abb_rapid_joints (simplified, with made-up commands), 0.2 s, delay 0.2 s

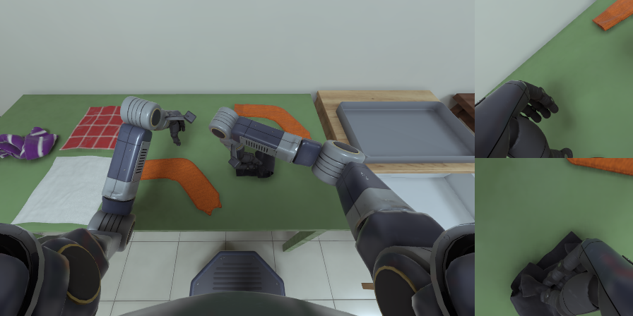R joints 3 61 -77 70 48 -106 -36, 460 -70 837, 11 -81 -57, -8 57 -82, 1, tips 16 35 125, 21 51 126, 2 51 125, -13 47 122, -28 49 109. L joints 34 36 -43 100 17 -89 16, 544 209 903, -1 0 -100, -100 0 1, 53, tips 15 -13 125, 21 -81 126, 4 -81 125, -13 -81 122, -27 -83 109. Torso joints 561. Base. Head 0 56. Camera 105 0 1410, 56 0 -83, 0 -100 0
T_ROB_R: MoveAbsJ [2.6,61.4,-77.2,69.9,48.1,-105.8,-35.6], v10, fine, tool0;
T_ROB_R: g_MoveTo 0.7;
T_ROB_R: Set_thumb [15.7,35.1,125.4];
T_ROB_R: Set_index [20.9,51.1,125.9];
T_ROB_R: Set_middle [1.9,50.6,125.1];
T_ROB_R: Set_ring [-12.7,47.2,122.0];
T_ROB_R: Set_little [-27.9,49.2,109.1];
T_ROB_L: MoveAbsJ [34.4,35.8,-43.1,99.9,17.0,-88.9,16.4], v10, fine, tool0;
T_ROB_L: g_MoveTo 52.5;
T_ROB_L: Set_thumb [15.1,-13.2,124.6];
T_ROB_L: Set_index [20.5,-80.8,125.7];
T_ROB_L: Set_middle [4.3,-80.7,125.3];
T_ROB_L: Set_ring [-12.6,-81.0,121.5];
T_ROB_L: Set_little [-27.5,-82.6,109.4];
Set_torso [561.2];
Set_base [0.0,0.0,0.0];
Set_head [-0.1,56.0];

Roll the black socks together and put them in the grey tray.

T_ROB_R: MoveAbsJ [-0.7,61.6,-77.3,66.6,47.9,-105.7,-35.2], v80, fine, tool0;
T_ROB_R: g_MoveTo 0.0;
T_ROB_R: Set_thumb [19.7,73.1,106.6];
T_ROB_R: Set_index [18.5,30.1,116.2];
T_ROB_R: Set_middle [4.6,40.9,119.7];
T_ROB_R: Set_ring [-12.3,47.2,121.1];
T_ROB_R: Set_little [-27.8,49.2,109.1];
T_ROB_L: g_MoveTo 52.8;
T_ROB_L: Set_thumb [15.1,-12.9,124.7];
T_ROB_L: Set_index [21.0,-80.5,125.4];
T_ROB_L: Set_middle [4.4,-80.9,125.4];
T_ROB_L: Set_ring [-12.6,-81.2,121.6];
T_ROB_L: Set_little [-27.4,-82.8,109.4];
Set_base [0.2,0.2,0.0];
